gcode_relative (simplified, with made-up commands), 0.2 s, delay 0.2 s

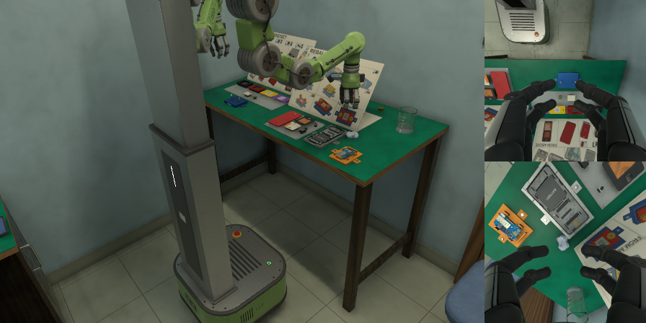R 549 -193 938, 0 0 -100, 66 75 0, 43, tips 18 -30 131, 18 30 130, -18 30 131, -18 -30 131. L 352 429 1086, 0 -1 -100, 1 100 -1, 29, tips 18 23 146, 18 -23 146, -18 -22 146, -18 23 146. Base. Camera -580 -1045 1585, 47 69 -54, 79 -60 -8

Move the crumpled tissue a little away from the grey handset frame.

T1 G91 G1 X2.1 Y-10.4 Z-17.6 A0.3 B0.0 C-0.5 S43.7
T2 G91 G1 X0.0 Y-0.3 Z0.1 A0.0 B0.0 C0.0 S29.5
